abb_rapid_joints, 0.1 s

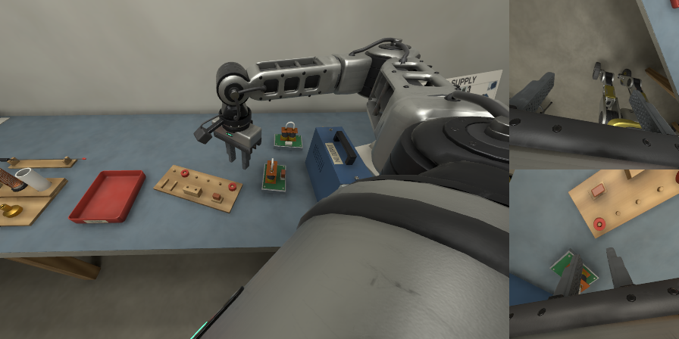R joints 82 65 -87 120 -96 87 -46, 375 -257 129, 1 0 -100, 98 20 2, 36. L joints -9 123 27 121 126 -85 41, 324 291 314, 0 0 -100, 0 -100 0, 110. Torso joints 475. Base. Head -43 49. Camera 97 -54 486, 48 -45 -75, -69 -73 0
T_ROB_R: MoveAbsJ [81.8,65.0,-87.0,120.5,-95.8,87.3,-46.2], vmax, fine, tool0;
T_ROB_R: g_MoveTo 36.1;
T_ROB_L: MoveAbsJ [-9.3,123.1,27.4,121.5,125.7,-85.4,40.9], vmax, fine, tool0;
T_ROB_L: g_MoveTo 110.0;
Set_torso [475.4];
Set_base [0.0,0.0,0.0];
Set_head [-43.4,48.9];

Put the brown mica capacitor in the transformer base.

T_ROB_R: MoveAbsJ [81.3,58.3,-87.0,120.1,-96.9,87.3,-48.9], vmax, fine, tool0;
T_ROB_R: g_MoveTo 38.1;
Set_base [0.0,0.1,0.0];
